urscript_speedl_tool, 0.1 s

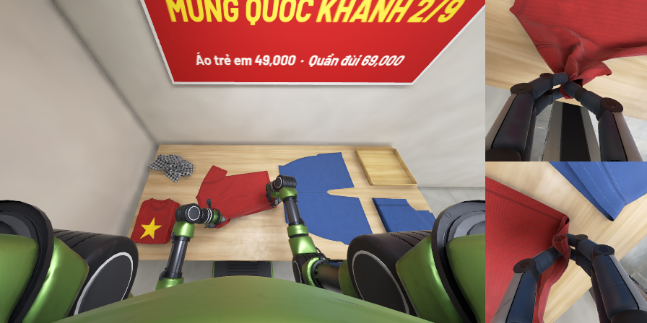R 174 919 301, 9 95 -31, 63 -29 -72, 0, tips 0 -7 146, 12 3 147, -12 3 147. L -134 840 174, 0 100 0, 98 0 18, 0, tips 0 5 141, 12 -7 144, -12 -6 144. Base. Head 0 57. Camera 1788, 0 84 54, 100 0 0

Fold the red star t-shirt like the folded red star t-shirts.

speedl(in_tool([-0.029, 0.065, 0.018, 0.43, 0.19, 0.29]), a=5) # right
rq_move(255) # right
set_thumb([0.000, 0.000, 0.000]) # right
set_index([0.000, 0.000, 0.000]) # right
set_middle([0.000, 0.000, 0.000]) # right
speedl(in_tool([0.000, 0.000, 0.000, 0.00, 0.00, 0.00]), a=5) # left
rq_move(255) # left
set_thumb([0.000, 0.000, 0.000]) # left
set_index([0.000, 0.000, 0.000]) # left
set_middle([0.000, 0.000, 0.000]) # left
set_base([0.000, 0.000, 0.00])
set_head([0.00, 0.00])
